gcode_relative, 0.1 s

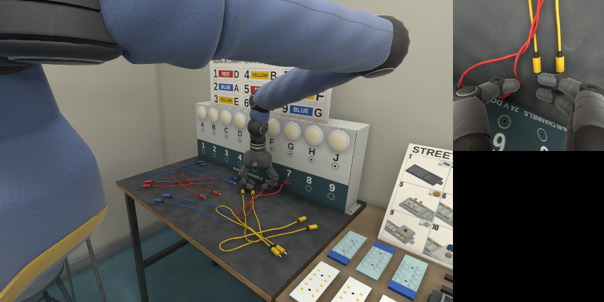R 809 -301 16, 12 0 -99, -2 100 0, 30, tips 0 -27 159, 15 25 160, -15 25 160. Base. Camera -148 -495 511, 89 31 -33, 32 -95 -1

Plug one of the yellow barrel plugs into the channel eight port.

G91 G1 X0.0 Y0.0 Z0.0 A0.0 B0.0 C0.0 S30.1
